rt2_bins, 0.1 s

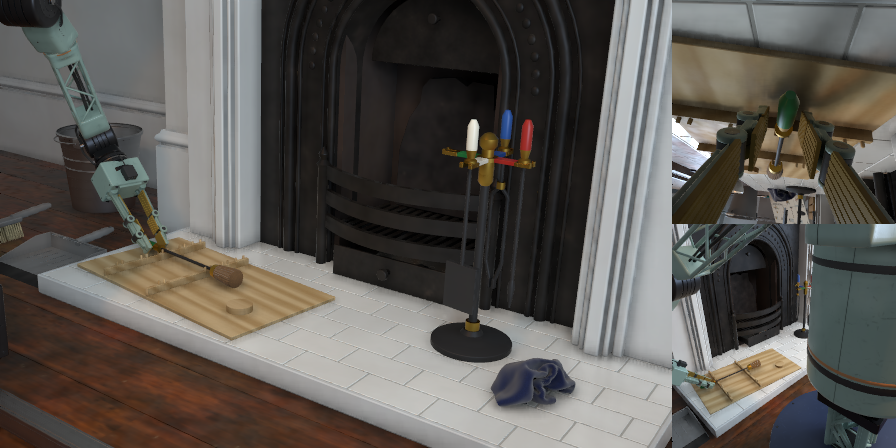R 780 77 94, -10 -71 -69, 99 -13 -1, 39. Base. Camera -617 -1477 794, 78 54 -30, 58 -82 3

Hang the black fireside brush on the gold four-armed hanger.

0 128 128 128 128 128 128 198 128 128 128
